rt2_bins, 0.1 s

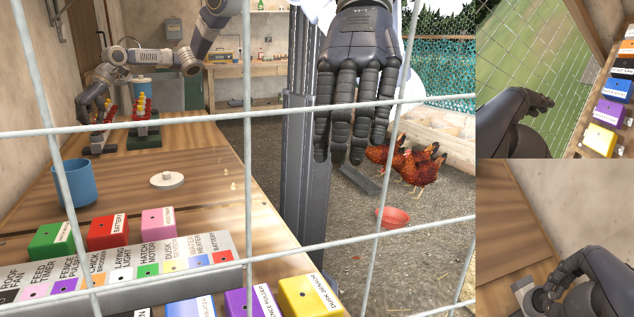R 537 -287 953, 1 0 -100, 94 34 1, 6, tips 15 36 124, 23 57 125, 6 56 125, -10 43 56, -22 42 51. L 322 551 1110, 0 0 -100, -77 -64 0, 96, tips 15 12 123, 21 -106 124, 4 -106 125, -13 -107 122, -28 -104 102. Base. Camera 578 801 1221, -43 -82 -38, -88 47 -2

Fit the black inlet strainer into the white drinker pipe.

0 128 128 125 128 128 128 255 128 128 128 128 128 128 128 128 128 128 128 128 128 128 128 128 128 128 128 128 128 0 128 128 128 128 128 128 128 128 128 128 128 128 128 128 128 128 128 128
